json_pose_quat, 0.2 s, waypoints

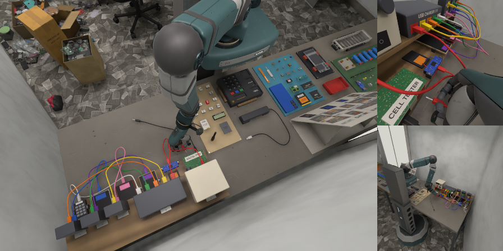R 307 -258 833, 37 25 -89, 0 -96 -27, 0, tips 16 36 106, 19 56 110, 6 45 63. Base. Camera 520 -355 1690, -33 18 -93, 40 92 3
{"arm": {"position": [0.307, -0.258, 0.833], "rotation": [0.132, -0.973, 0.025, -0.189], "gripper": 0.000, "thumb": [0.016, 0.036, 0.106], "index": [0.019, 0.056, 0.110], "middle": [0.006, 0.045, 0.063]}, "base": [0.000, 0.000, 0.000]}

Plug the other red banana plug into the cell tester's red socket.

{"arm": {"position": [0.306, -0.259, 0.835], "rotation": [0.132, -0.973, 0.026, -0.188], "gripper": 0.001, "thumb": [0.020, 0.058, 0.090], "index": [0.024, 0.032, 0.091], "middle": [0.006, 0.045, 0.064]}, "base": [0.000, 0.000, -0.001]}
